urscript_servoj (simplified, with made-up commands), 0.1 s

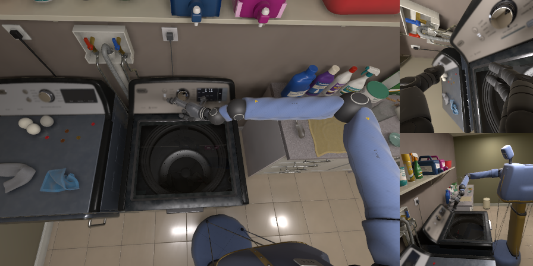R joints 85 20 -100 103 -23 -32 -89, 848 263 1211, 56 64 -53, -20 -51 -83, 96, tips 0 -60 177, 15 59 178, -15 58 178. Torso joints 934. Camera 333 260 2060, 39 -10 -92, -14 -99 5
servoj([1.4790, 0.3503, -1.7399, 1.7896, -0.3995, -0.5574, -1.5530])
rq_move(95)
set_thumb([0.000, -0.060, 0.177])
set_index([0.015, 0.059, 0.178])
set_middle([-0.015, 0.058, 0.178])
set_torso([0.934])

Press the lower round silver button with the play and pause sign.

servoj([1.4810, 0.3557, -1.7380, 1.7957, -0.4052, -0.5544, -1.5493])
rq_move(93)
set_thumb([0.000, -0.060, 0.176])
set_index([0.015, 0.060, 0.178])
set_middle([-0.015, 0.059, 0.178])
